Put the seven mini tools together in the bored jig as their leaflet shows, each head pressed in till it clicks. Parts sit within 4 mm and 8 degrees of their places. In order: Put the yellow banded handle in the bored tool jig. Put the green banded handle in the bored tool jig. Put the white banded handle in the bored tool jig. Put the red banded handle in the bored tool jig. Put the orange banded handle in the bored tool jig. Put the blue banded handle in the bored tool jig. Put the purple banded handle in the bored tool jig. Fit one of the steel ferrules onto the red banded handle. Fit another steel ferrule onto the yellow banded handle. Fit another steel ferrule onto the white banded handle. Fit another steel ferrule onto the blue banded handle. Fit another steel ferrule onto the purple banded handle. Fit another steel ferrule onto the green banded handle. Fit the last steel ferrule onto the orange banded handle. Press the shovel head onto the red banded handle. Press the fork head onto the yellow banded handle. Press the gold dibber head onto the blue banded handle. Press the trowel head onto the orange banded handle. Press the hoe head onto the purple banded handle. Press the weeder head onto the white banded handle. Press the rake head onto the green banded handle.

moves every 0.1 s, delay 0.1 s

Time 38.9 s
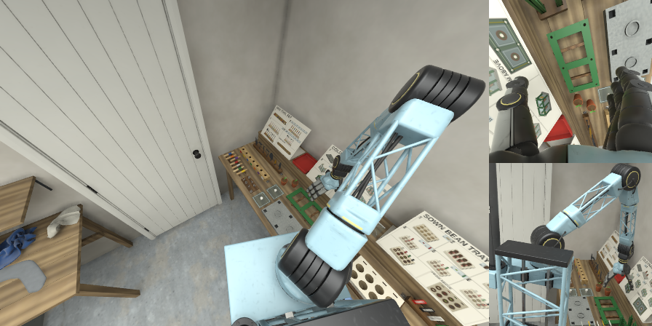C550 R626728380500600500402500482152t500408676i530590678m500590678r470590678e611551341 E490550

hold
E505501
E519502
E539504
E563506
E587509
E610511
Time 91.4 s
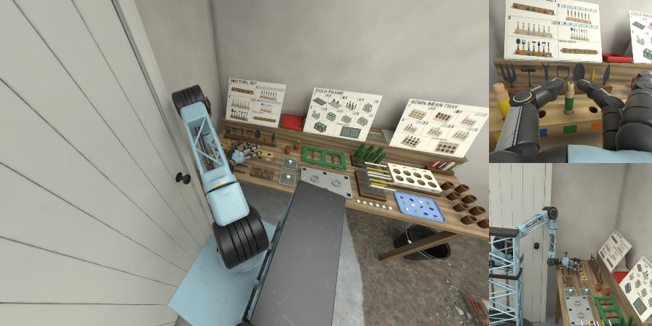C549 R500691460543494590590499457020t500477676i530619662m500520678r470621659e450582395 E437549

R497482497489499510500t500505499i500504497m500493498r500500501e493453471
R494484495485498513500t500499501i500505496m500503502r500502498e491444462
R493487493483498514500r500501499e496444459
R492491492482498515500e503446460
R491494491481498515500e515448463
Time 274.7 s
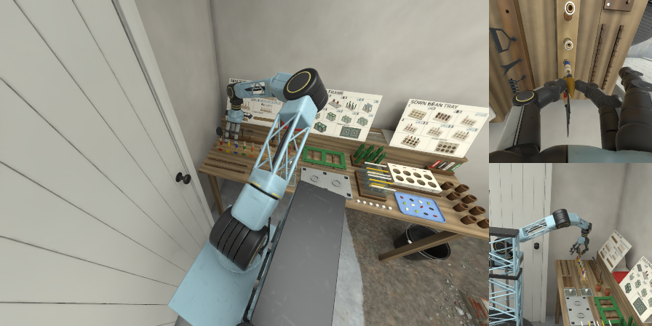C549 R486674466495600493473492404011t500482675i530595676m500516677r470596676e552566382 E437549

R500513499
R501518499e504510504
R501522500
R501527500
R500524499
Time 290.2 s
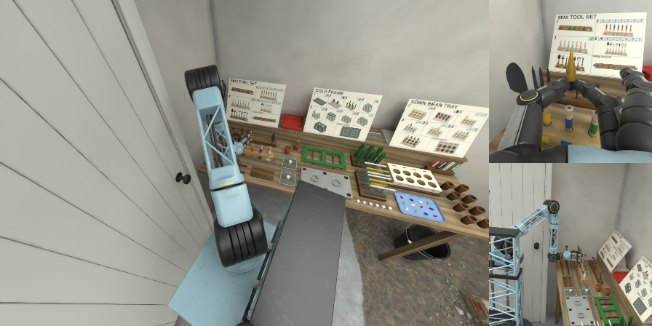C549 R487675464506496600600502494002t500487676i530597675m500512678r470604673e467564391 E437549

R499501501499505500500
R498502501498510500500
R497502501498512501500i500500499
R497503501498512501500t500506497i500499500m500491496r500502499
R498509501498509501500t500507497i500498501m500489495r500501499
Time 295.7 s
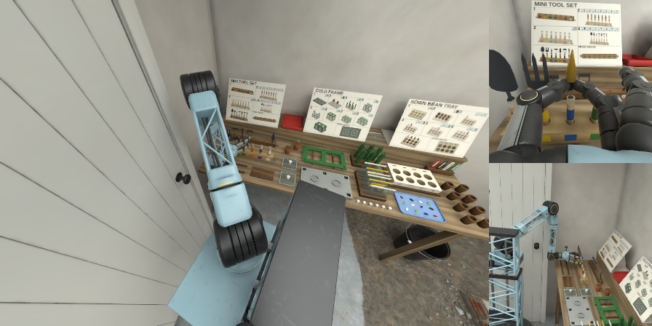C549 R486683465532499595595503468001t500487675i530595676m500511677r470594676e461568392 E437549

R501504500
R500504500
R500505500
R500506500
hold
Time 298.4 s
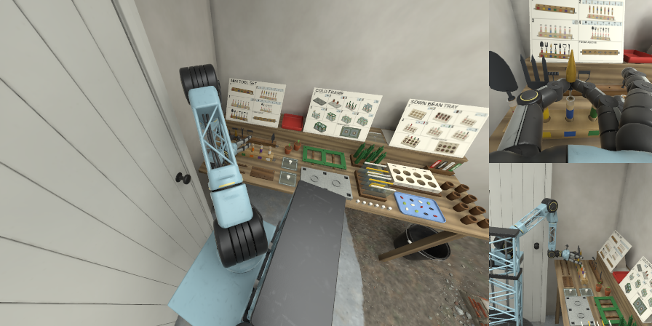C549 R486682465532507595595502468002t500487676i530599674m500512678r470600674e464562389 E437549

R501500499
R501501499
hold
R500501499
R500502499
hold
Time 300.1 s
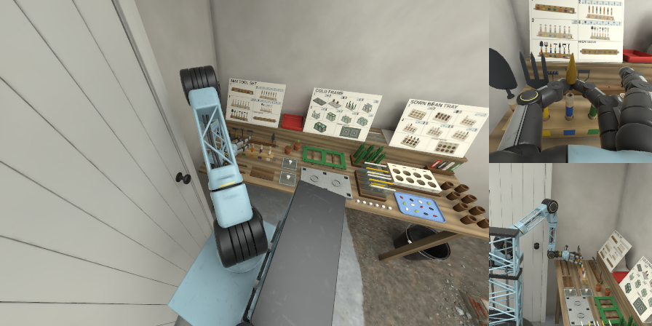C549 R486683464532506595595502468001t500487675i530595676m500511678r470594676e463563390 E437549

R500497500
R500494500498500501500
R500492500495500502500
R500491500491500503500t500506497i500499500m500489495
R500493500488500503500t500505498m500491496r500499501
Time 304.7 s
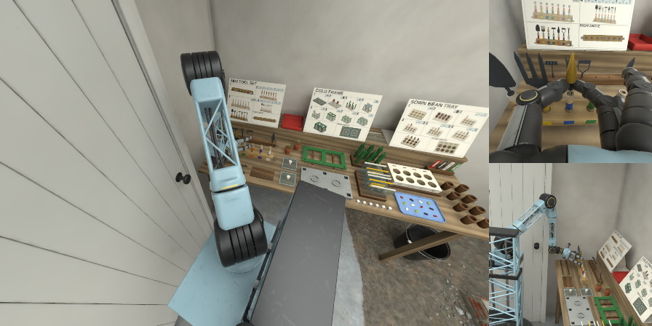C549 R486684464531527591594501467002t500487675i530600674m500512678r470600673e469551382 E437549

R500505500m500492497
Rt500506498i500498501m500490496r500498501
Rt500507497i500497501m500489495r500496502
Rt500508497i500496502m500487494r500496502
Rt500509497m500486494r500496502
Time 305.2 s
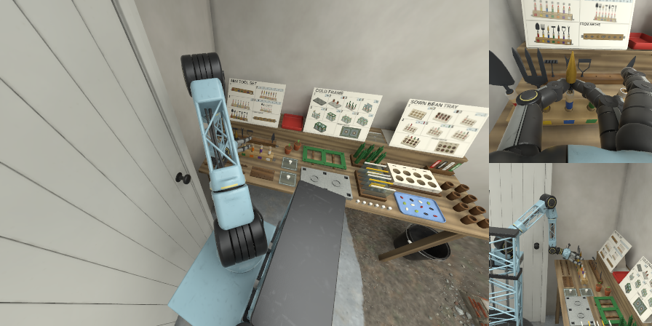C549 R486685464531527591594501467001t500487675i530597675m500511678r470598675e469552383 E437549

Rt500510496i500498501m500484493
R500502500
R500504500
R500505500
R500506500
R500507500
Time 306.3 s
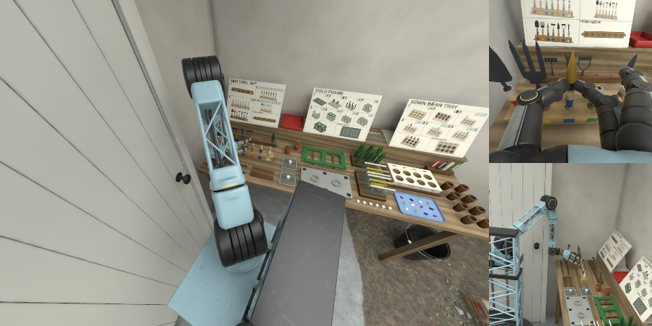C549 R486687464531526591594501467001t500487675i530595676m500511677r470595676e468555386 E437549

hold
R500501500t500512495i500501499m500481491r500501500
R500499500i500502499r500502499
R500499499t500504498i500501500m500493497r500501500
R500499499t500499500i500499501m500501500r500499500
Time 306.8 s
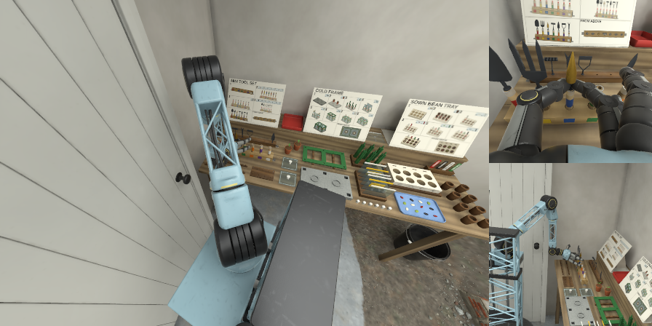C549 R486687464531527591594501467000t500487675i530596675m500511677r470596676e468555385 E437549

R500499500
Rt500499500m500501500
Rt500499500
Rt500497500m500502500
Rt500492500i500510495m500507500r500510495
Rt500492500i500517491r500519489
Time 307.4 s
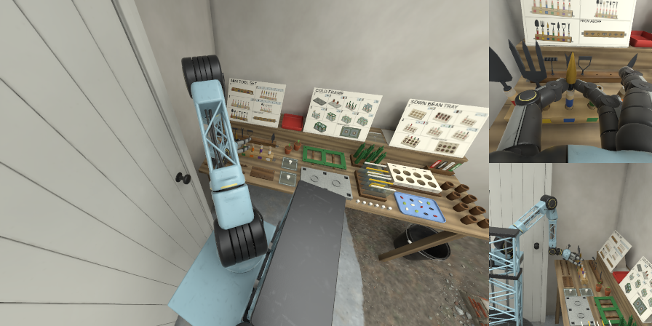C549 R486687464531527591594501467007t500484676i530595676m500514678r470595676e468554385 E437549

Ri500517490r500520488
Ri500515490r500518488
Rt500499500i500512491r500512491
R500500499i500511491r500507494
R498499495r500504497
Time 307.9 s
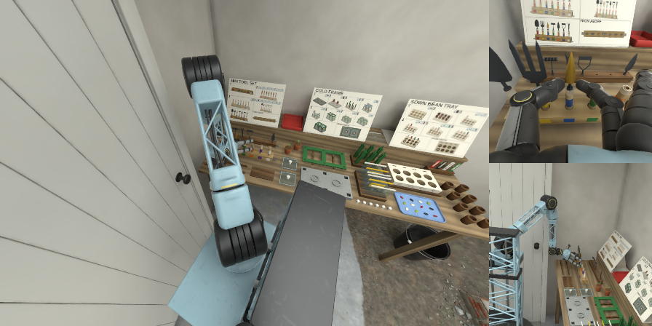C549 R486687464531527591594501467020t500477676i530619662m500520678r470621660e468554385 E437549

R497497491
R495495485r500501499
R494495481
R494496482
R495496487t500498500m500502500
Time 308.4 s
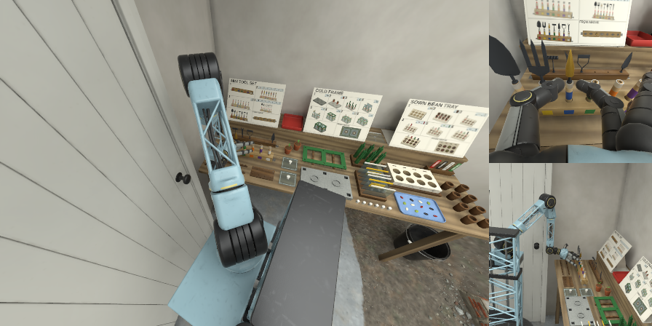C549 R484685457531527591595501467020t500477676i530624657m500520678r470624657e467552383 E437549

R497493494497498499500t500497500m500504500
R500488499493496499500t500497500
R502482501488493498500m500502500
R502478502484490496500
R501477503482487495500
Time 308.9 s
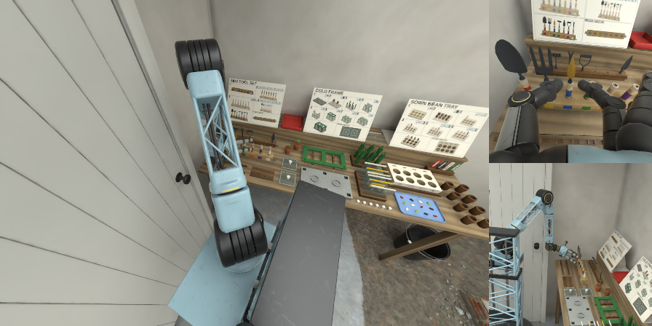C549 R483679455525537589597495475026t500474676i530624657m500524678r470624657e470542375 E437549

R502479503481485494500
R503480504480483494500e533465459
R503480505480481492500e531471462
R503480506480479491500
R502482507480478490500
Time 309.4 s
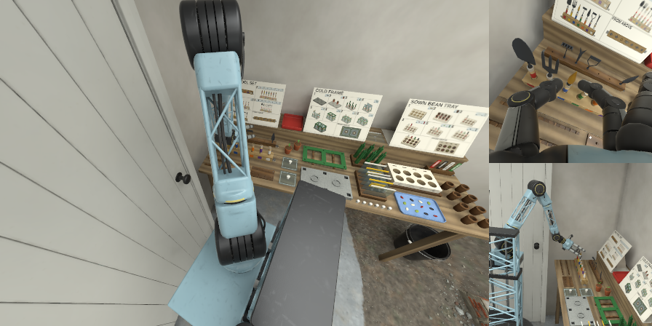C549 R484669457507564576597478510027t500474676i530624657m500524678r470624657e484523354 E437549

R503483508480477489500
R504485509480475489500
R503486510480473488500
R504488511480472488500
R503490512480472488500
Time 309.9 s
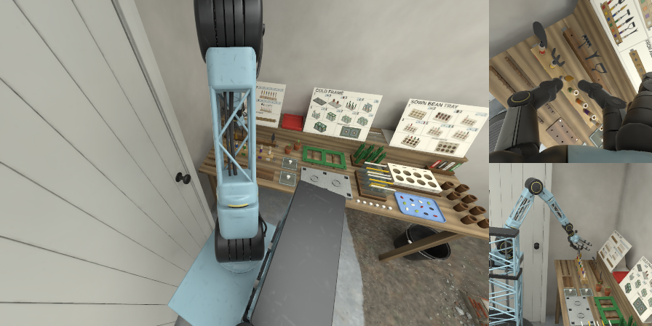C549 R485661460495587549575471560027t500474676i530624657m500524678r470624657e494518346 E437549

R503493512481474489500
R501498512481476489500
R500505511482478490500
R500510509484481492500
R500512506489489496500
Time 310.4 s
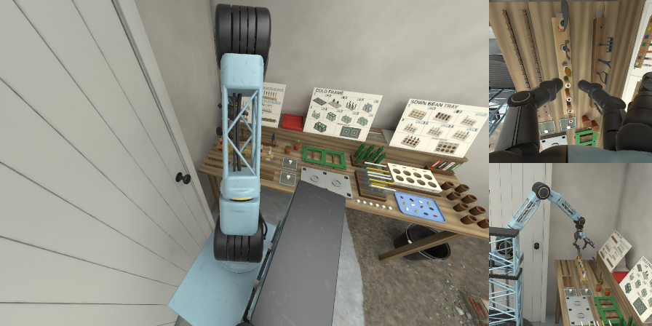C549 R487660465499599514534487593027t500474676i530624657m500524678r470624657e499525359 E437549

R500510503494496498500
R500507501
hold
R500502500500500500500
hold
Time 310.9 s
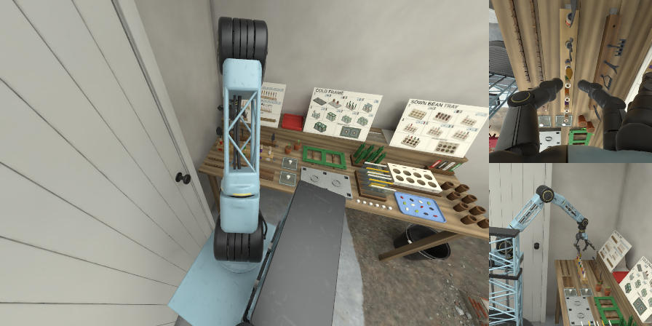C549 R487664466502600506527494596027t500474676i530624657m500524678r470624657e499531366 E437549

hold
hold
R500509500
R500518500
R499526500
R499528500
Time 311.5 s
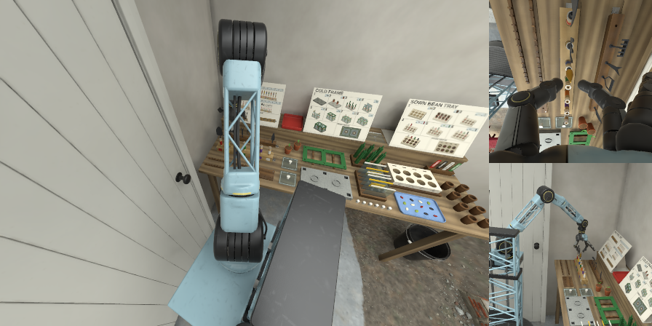C549 R487668466502600506527494596027t500474676i530624657m500524678r470624657e499533368 E437549

R500523500
R500514500
R500506499
hold
R500500500
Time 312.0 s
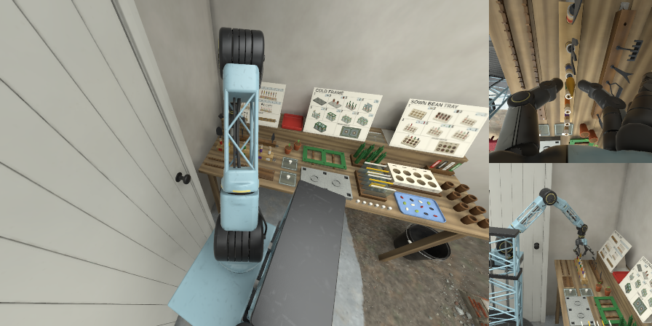C549 R487678466502600506527494596027t500474676i530624657m500524678r470624657e498537373 E437549

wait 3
R500499500t500503500m500497500
R499499501t500505500m500495500
Rm500495500
R500499500t500505500m500495500
Rt500505500m500495500
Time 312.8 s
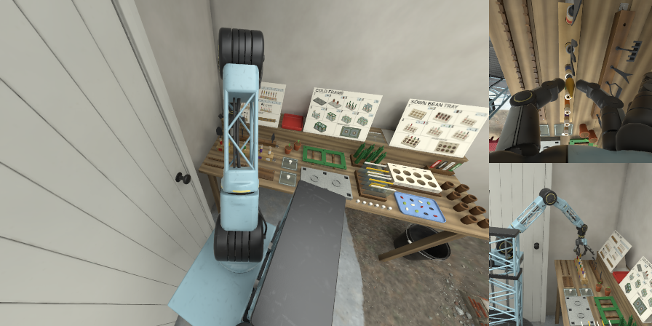C549 R486678466502600506527494596018t500478676i530624657m500519678r470624657e498537373 E437549

Rm500495500
Rt500504498m500492497r500499501
Rt500513494i500495504m500478489r500495504
Rt500522489i500493506m500465481r500493506
Rt500525488i500492506m500463479r500492506
R500500500i500492506r500492506
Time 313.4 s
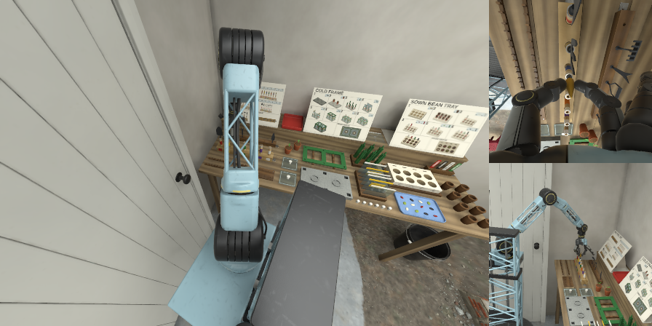C549 R486678466502600506527494596011t500481675i530621660m500516677r470620660e498537373 E437549

R500502500i500492506r500492506
R500504500i500492505r500492505
R500505500i500492505r500492505
R500507499i500492505r500492505
R500509499i500492505r500492505
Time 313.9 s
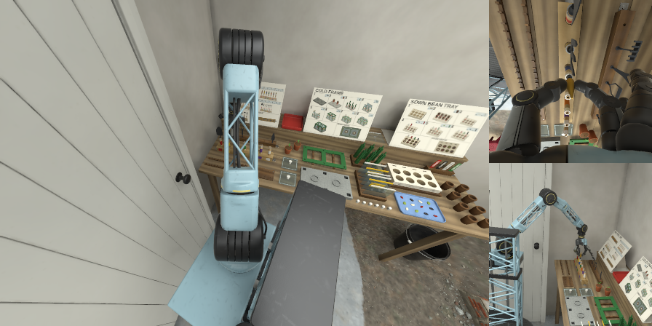C549 R486678467502600506527494596011t500482675i530608669m500516677r470608669e498537374 E437549

R500510500i500492505r500492504
R500510500i500493503r500492504
hold
hold
R501504499i500498501r500498501
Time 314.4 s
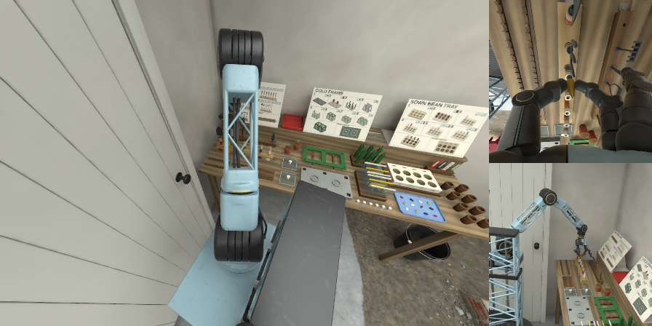C549 R486679467502600507527493596010t500483674i530597675m500516677r470597675e497537374 E437549

R501499499t500517493m500471487e505500500
Rt500506498i500499500m500489497r500501500
R500499500t500500499i500501499m500499500
Rm500500499
Rt500500499m500500499
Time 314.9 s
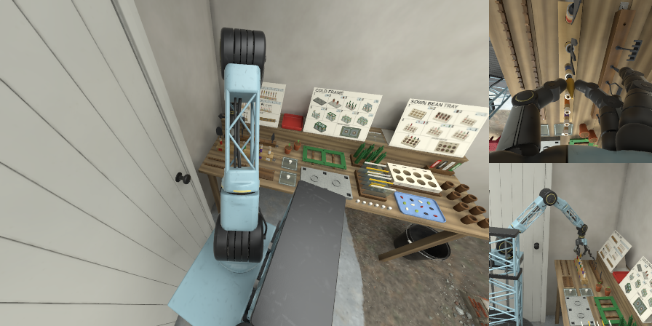C549 R486678466502600506527494596013t500481675i530595676m500517678r470597676e499537373 E437549

Rm500500499
R500500499t500498500m500502500
Rt500496500m500504500
hold
Ri500508496m500503500r500508496
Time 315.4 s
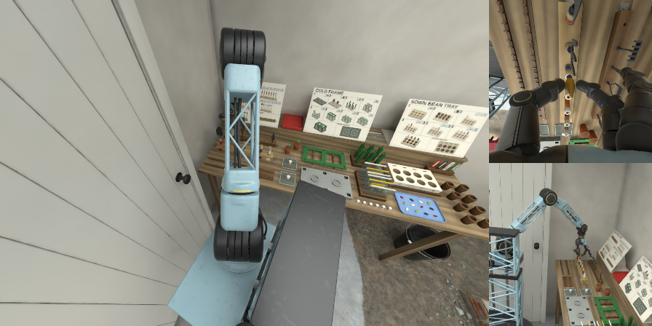C549 R486678466502600506527494596020t500478674i530596675m500521677r470597676e499537373 E437549

R500499500t500498501i500514492r500516491
R500493500t500498501i500521488m500502500r500516490
R500485500t500498501i500517489r500514490
R500475500t500498501i500513491m500501501r500513490
R501470500500498500500t500500501i500507494m500500501r500511491
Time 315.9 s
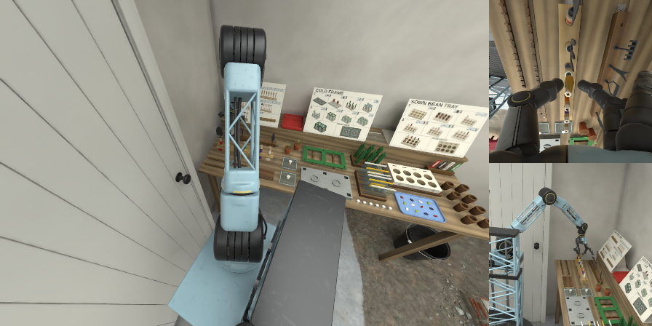C549 R486674466502600506527494596026t500475675i530619662m500524677r470615664e499535372 E437549

R504468502499493500500t500504500m500496500
R511469504499486499500m500495500
R523473508498477499500t500506498i500500499m500490497r500499501
R533477512498469499500t500501500i500500499m500499500r500501500
R539485514497464499500t500502499i500500499m500497499
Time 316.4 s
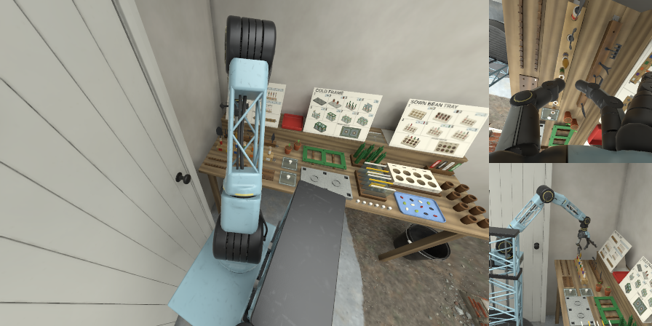C549 R493658469501600505501495600015t500479675i530623658m500517677r470624658e503531366 E437549

R539491514497462499500t500499501i500502499m500502501
R536496513498462500500t500502500i500501500m500497500e534513509
R535499512498462500500t500507498i500496504m500490496r500497503e534514509
R535501511498462500500t500510496i500492507m500484494r500493506e531516509
R533503511498461500500t500498501i500501499m500505502r500502498
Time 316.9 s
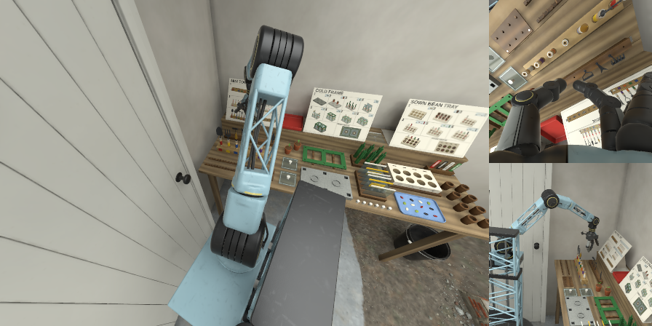C549 R513654476500600501435500576006t500482674i530623659m500512675r470622659e520537370 E437549

R533505511499461501500m500510504
R533506511499461501500i500504496
R532509510499460501500r500502498
R530512510499460501500
R531514509499460502500e529526510
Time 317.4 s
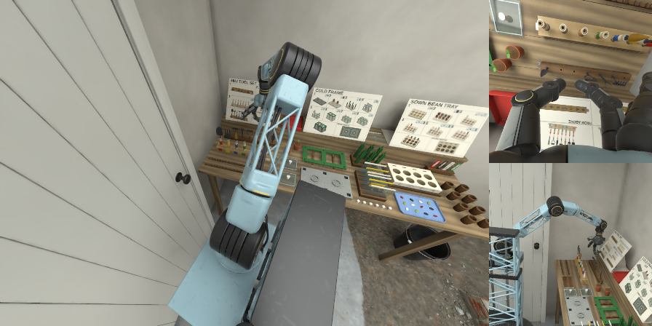C549 R531658481499600497401499511016t500479676i530624657m500518678r470625657e536547375 E437549

R531516509499460502500e529528510
R530519508499461502500e527529510
R527524507499461502500
R526529506499460503500
R524535505500460503500
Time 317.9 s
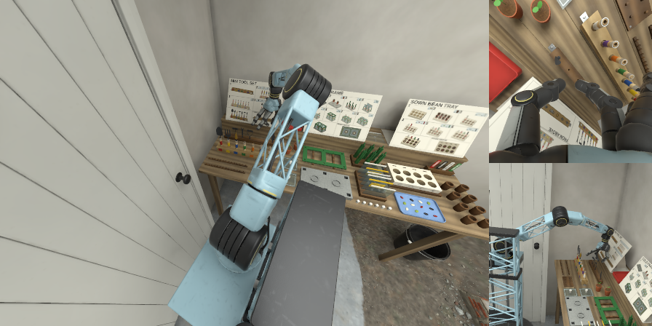C549 R546668486498600493420494440016t500479676i530624657m500519678r470625657e550562380 E437549

R520539502500462503500
R513539500500468503500
R508535498500475502500
R503524498500484501500
R500513498500492501500
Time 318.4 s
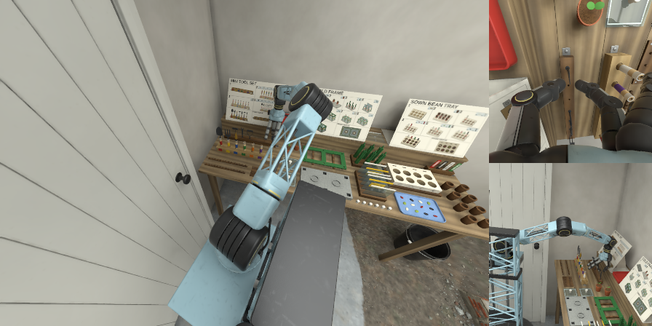C549 R554688486497599490468489406016t500479676i530624657m500519678r470625657e559579384 E437549

R499506499501497500500
hold
R500501499500500500500
Re504504499
hold
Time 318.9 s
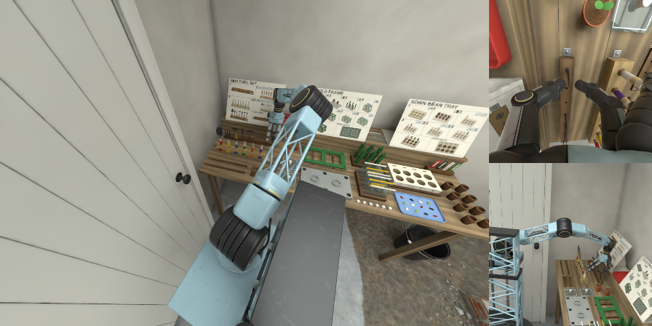C549 R554690486497599490473490404016t500479676i530624657m500519678r470625657e561580385 E437549

R500500500500500500500
hold
hold
R501505500
R501511500
